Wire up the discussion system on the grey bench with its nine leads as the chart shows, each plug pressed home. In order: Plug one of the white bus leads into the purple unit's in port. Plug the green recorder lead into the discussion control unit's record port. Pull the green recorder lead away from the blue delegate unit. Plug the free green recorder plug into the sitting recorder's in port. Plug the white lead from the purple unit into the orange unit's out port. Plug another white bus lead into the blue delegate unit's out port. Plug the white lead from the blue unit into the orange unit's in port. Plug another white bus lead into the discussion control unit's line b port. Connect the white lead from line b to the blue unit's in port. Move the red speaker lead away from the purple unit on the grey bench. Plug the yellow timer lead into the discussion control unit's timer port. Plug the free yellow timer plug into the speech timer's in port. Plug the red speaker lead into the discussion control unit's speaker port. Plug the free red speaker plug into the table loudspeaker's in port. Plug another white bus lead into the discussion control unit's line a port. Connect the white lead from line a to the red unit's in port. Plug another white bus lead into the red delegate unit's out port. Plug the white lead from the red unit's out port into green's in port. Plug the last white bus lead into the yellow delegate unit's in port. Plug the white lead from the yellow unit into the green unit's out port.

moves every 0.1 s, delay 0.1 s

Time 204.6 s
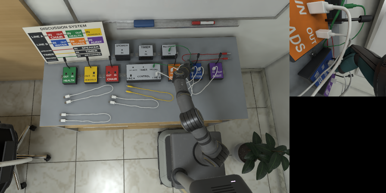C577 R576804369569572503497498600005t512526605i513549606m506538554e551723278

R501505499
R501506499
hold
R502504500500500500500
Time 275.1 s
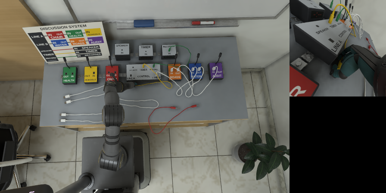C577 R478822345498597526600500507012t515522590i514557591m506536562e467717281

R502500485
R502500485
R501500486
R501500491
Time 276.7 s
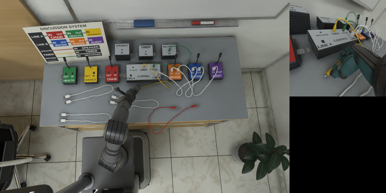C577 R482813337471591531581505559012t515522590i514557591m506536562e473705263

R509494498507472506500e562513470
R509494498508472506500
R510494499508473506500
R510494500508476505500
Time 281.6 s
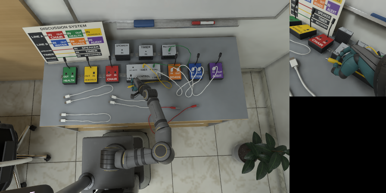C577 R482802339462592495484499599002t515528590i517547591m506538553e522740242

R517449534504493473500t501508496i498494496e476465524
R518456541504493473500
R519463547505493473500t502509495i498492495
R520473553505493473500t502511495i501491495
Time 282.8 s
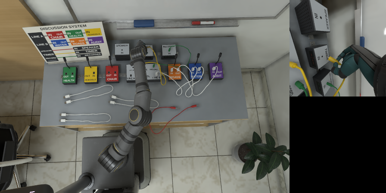C577 R503785392553584512463510592001t516529590i516547591m506538553e495735283

R505536526504495482500
R503528514
R502520506
Rt501514493i503487492
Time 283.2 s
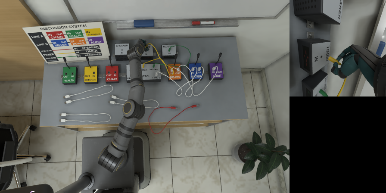C577 R505795401567572518460513591001t516529590i516547591m506538553e488745291

R500505500500500499500t500509495i502491495m500501499
Rt500506497i502494497
hold
Ri500493496
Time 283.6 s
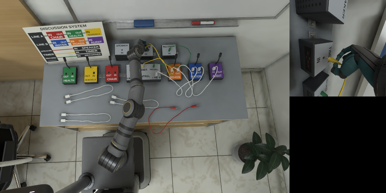C577 R505797401568571519460514591002t516528590i517547592m506538552e487746292

hold
hold
R501499499
hold
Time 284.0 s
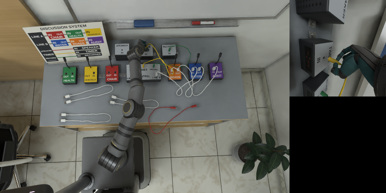C577 R505797401568571519461514591002t516528590i517547591m506538552e487746292

hold
hold
R500500499501500498500
R500501498502499495500
R500501498503499493500
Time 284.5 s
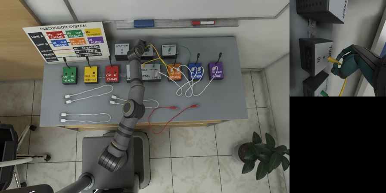C577 R506797401568571519461514591002t516528590i517547591m506538552e488745292

R500502498502499494500
R500502499502499496500
R500503500
R501503501500500499500
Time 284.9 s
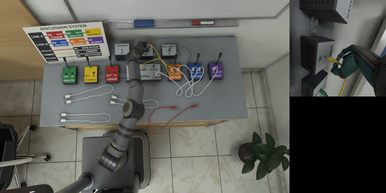C577 R506798400573565522460514591002t516528590i517547591m506538552e487743291

R501502502
R502502502
R501502502
hold
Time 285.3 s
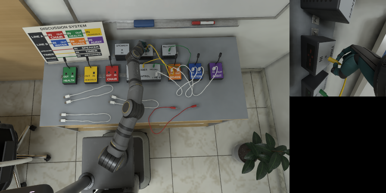C577 R506799401573565522461514591002t516528590i517547591m506538552e487744292

R500501500501500499500
R499501498505500497500
R498501496509500494500e500486495
R497501494512500492500e501485494
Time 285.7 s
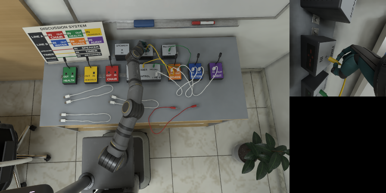C577 R506799401574564522461513591002t515528590i517547591m506538552e487744292

R497502494513500491500t501509496i500492495m500499501
R497502494514500491500t501511495i501490494
R496502495514499492500t502512494i503489494
R497502496510499495500t502514493i503488492
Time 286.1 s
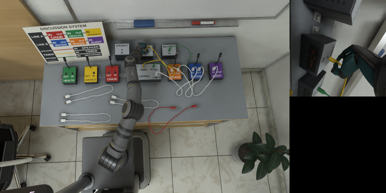C577 R505799399580552531462503592002t515528590i516547591m506538553e487739290

Rt502515492i503487491
Rt502516491i503486490
hold
hold
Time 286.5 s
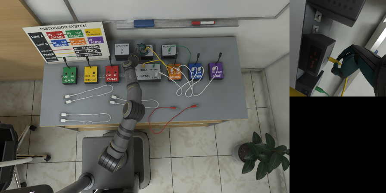C577 R505799398581545536461496592001t515528590i516547591m506538553e488739289

R501503499t503517490i504484489
R501505498t503518489i504483488
R501507498
R501509499
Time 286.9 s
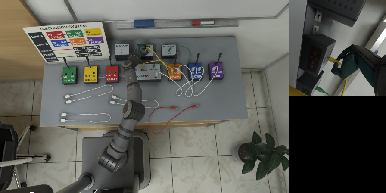C577 R505799398582545536461496592001t515529590i516547591m506538553e488739289

R500510499
R500512499
R500513500
R500514500
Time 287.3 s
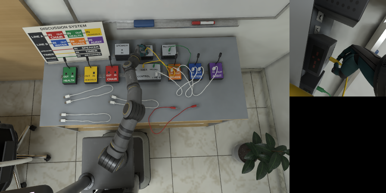C577 R505800398582545536461496592000t514529589i515547591m506538553e488739289

R500512500
hold
R501510500
hold
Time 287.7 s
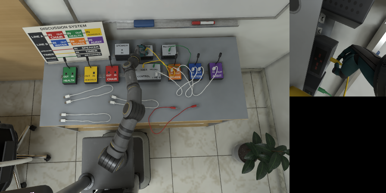C577 R505801398582545536461496592000t513530589i515547592m506538553e488740290

hold
R501501501500500500500
hold
hold
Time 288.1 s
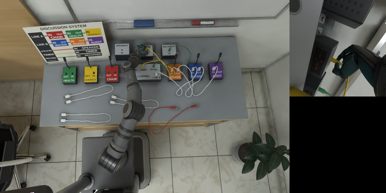C577 R505801398582545536461496592000t512530589i515547592m506538553e488740290

hold
R500500500
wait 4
R500500500
hold
hold
hold
Rt502512494i503488493
Rt500503499i500497499
Rt500499500i500501500
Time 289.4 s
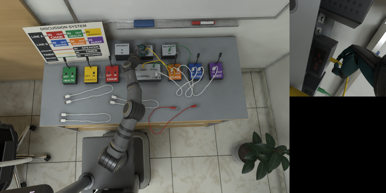C577 R504801398582545536461496592000t514529590i515547592m506538553e488740290

Rt501499500i500501500
Rt501498500i500501500
Rt501498500i500502500
Rt500493500i499508499m500499502
Rt500492501i499510499m500500505
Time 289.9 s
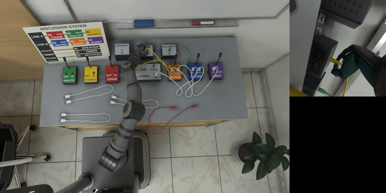C577 R504801398582545536461496592006t514526590i515550592m506537553e488740290

Rt500496500i499506499m500500505
Rm500500505
Rt500501500m499500505
hold
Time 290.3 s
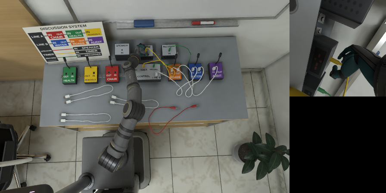C577 R504801398582545536461496592014t514521590i514558591m506537559e488740290

R499499499m500500502
R495497497
R490494495m500500501
R484491493
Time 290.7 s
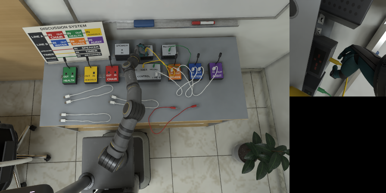C577 R504801397582545536461496592014t514521590i514558591m505537562e488740290

R482486491499501502500
R485479490497502506500
R490472488495504512500
R498467483493507519500
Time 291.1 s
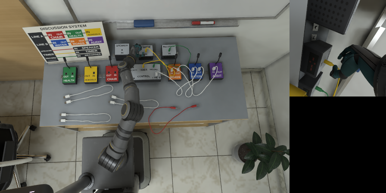C577 R498795394580549535463496593014t514521590i514558591m505537562e487734288

R504466478492508524500
R511469474493509528500
R516473472495509530500e520479468
R521478470497509531500
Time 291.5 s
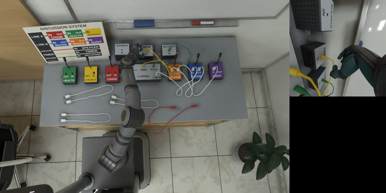C577 R499785386566572523473495596014t514521590i514558591m505537562e488724280

R524481468500509531500
R527485467503509531500
R528488467506510531500
R529491468508510530500
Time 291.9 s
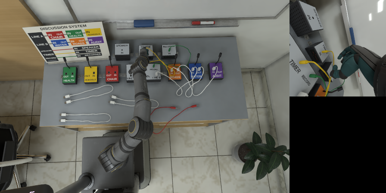C577 R506780375537591517486487598014t514521590i514558591m505537562e496719268

R529494468510511529500
R529496468512512527500
R529498467514514526500
R529500468515515524500
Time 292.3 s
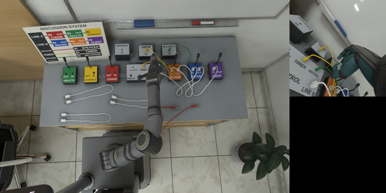C577 R515778364508596526506473596014t514521590i514558591m505537563e505718253

R528502468515516523500
R527503470516517521500
R526505470516518520500
R525506471517520518500
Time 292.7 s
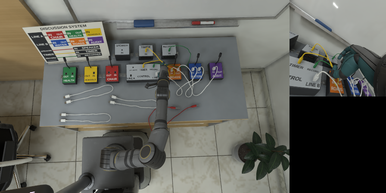C577 R524778354489589544534461586014t514521590i514558591m505537563e508718240

R525507471516521517500
R524507472516523516500
R524508472515524515500
R523509473514525513500
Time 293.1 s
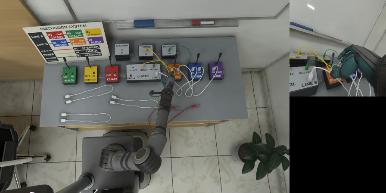C577 R533780345486576564562457565014t514521590i514558591m505537563e504713236

R523510474513526512500
R522510475512527511500
R521511476511528511500
R520511477509529510500
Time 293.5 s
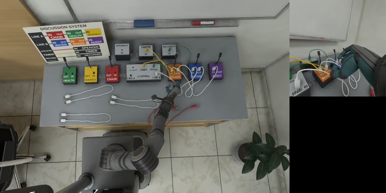C577 R541783336498563578585460535014t514521590i514558591m505537563e501711237

R519512478508529509500
R519512479507529509500
R518513480505530509500
R518513481504530510500
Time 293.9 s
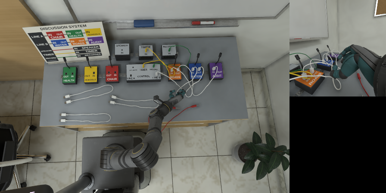C577 R549786328519555581595468499014t514521590i514558591m505537563e500711240

R517514482503530510500
R517514483502530510500
R517515484501530510500e509510513
R517515486499530511500e510513513
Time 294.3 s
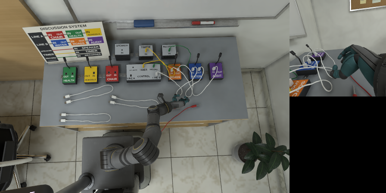C577 R556791320541556572591480464014t514521590i514558591m505537563e501712245

R516516487499530511500e512515514
R516516487498530512500e512516515
R516517488498530512500e514519516
R517519489497529513500
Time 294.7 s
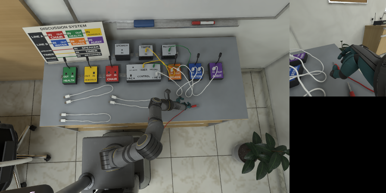C577 R563797314556563554574491434014t514521590i514558591m505537563e505717249

R516520490497529514500
R515521491496528515500
R514521493496527514500
R511520496497523513500
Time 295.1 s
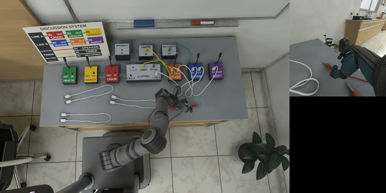C577 R569804310559575531548498412014t514521590i514558591m505537563e510725255

R508517498498517510500
R505512499499510506500
R503509500499505503500
hold
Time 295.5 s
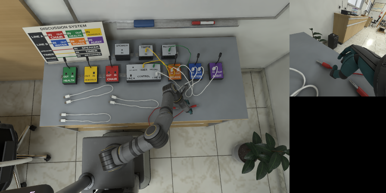C577 R571810309555582518530500405014t514521590i514558591m505537563e514734261

hold
hold
R504505501500501500500
R508511502500502499500
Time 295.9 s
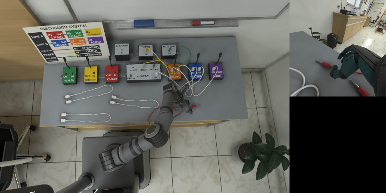C577 R572811309555582517529500404014t514521590i514558591m505537563e514735262

R512519504500503499500
R514523505
R513522505500502500500
R511518503
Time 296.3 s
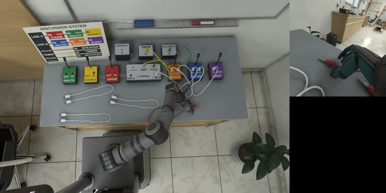C577 R576818310556582515526500403014t514521590i514558591m505537563e515741265

R507511503
R504507502
hold
hold
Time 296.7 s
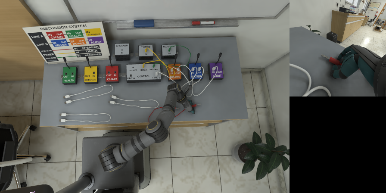C577 R578822311556582514525500403014t514521590i514558591m505537562e516747267

Ri500500501
hold
Rt500499501
hold
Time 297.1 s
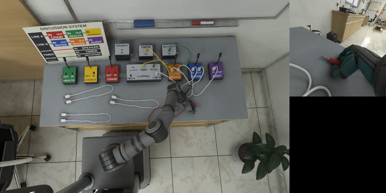C577 R578822311556582515525500403013t514521590i514558591m505537562e516747267

hold
hold
Rt500502501i500497501
Rt500504500i500495500
hold
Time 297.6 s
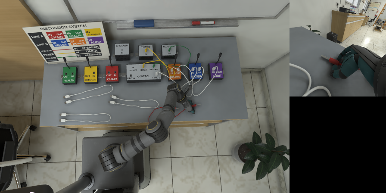C577 R578822311556582515525500403013t514521590i514557592m505537562e515747267

Rt500504500i500495500
R500501500i501495500
Rt500501500i501495500
Rt499497500i500495500
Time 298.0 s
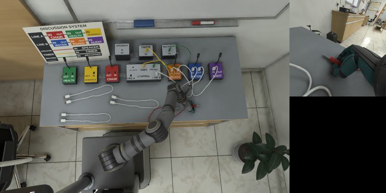C577 R578822311556582515525500403006t515525591i515551592m505537562e515747267

Rt500501499i500498499
Rt500509496i501493495m500500498
Rt502515493i503488492m500500497
Rt502516493i503487492
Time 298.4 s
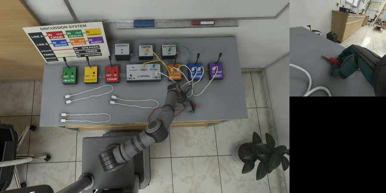C577 R578822311556582515525500403005t515525590i515548591m505537562e516747267

Rt501512495i502490495m500500497
Rt501510496i502491496
Rm500500497
Rt500506498i500494497
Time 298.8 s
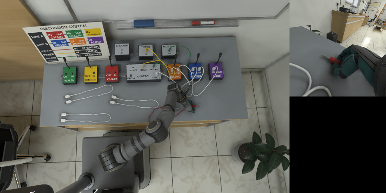C577 R578822311555582515525500403003t515527589i516548591m505537558e516747267

Ri499493496m500500497
R499499500
R495491499t501508497i501492496m500500498
R490480500502501501500t502510496i502491495m500500498
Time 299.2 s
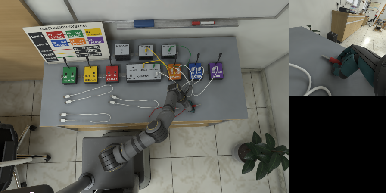C577 R578822311556582515525500403003t515527590i515548591m505537555e516747267

R480466504509506504500t501506498i501494497e499475485
R472458510516512508500t501507497i501493496m500501498
R464456516521516512500t501508497i501491495m500501499
R461458522524516514500t501510496i502490494
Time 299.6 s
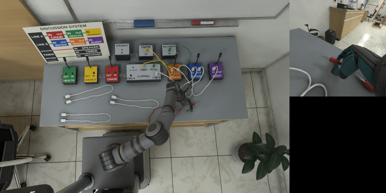C577 R573813312553583519520509402003t515527590i515548591m505537553e515739263

R458462526524516515500t502512495i503488493
R456465529524515516500t502513494i503487492
R454468530523515517500t502515492i503486490
R452471532523514518500
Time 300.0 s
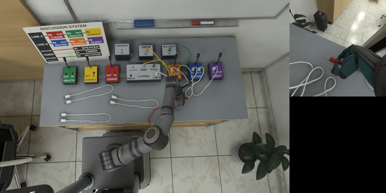C577 R558799320544584533497538408003t515528590i515548591m505538552e513731258

R451474533523514519500t502516492i503484490
R450476534522514520500
R450478534521513521500
R449480534519513522500e504503496
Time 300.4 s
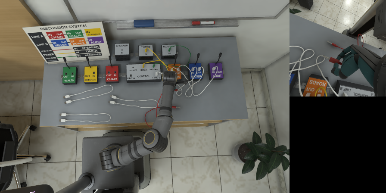C577 R541790332533581549472558423003t514528590i516548591m505538552e512728255

R448484534518513523500e506507498
R447487534517513524500
R446489534516513524500
R445492534515513525500
